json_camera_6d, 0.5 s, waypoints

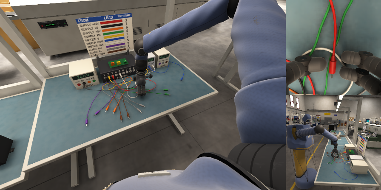R -24 -26 863, -6 67 74, 20 73 -65, 22, tips 0 -23 159, 15 22 160, -15 22 160. Base. Head -15 48. Camera 641, 0 -67 -75
{"arm": {"position": [-0.024, -0.026, 0.863], "rotation": [0.979, -0.108, 0.172, 0.195, 0.732, -0.652], "gripper": 0.022, "thumb": [0.000, -0.023, 0.159], "index": [0.015, 0.022, 0.160], "middle": [-0.015, 0.022, 0.160]}, "base": [0.000, 0.000, 0.000], "head": [-0.260, 0.837]}

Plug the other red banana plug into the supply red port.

{"arm": {"position": [-0.023, -0.020, 0.867], "rotation": [0.981, -0.101, 0.167, 0.187, 0.733, -0.654], "gripper": 0.022, "thumb": [0.000, -0.023, 0.159], "index": [0.015, 0.022, 0.160], "middle": [-0.015, 0.022, 0.160]}, "base": [0.000, 0.000, 0.000], "head": [-0.260, 0.837]}
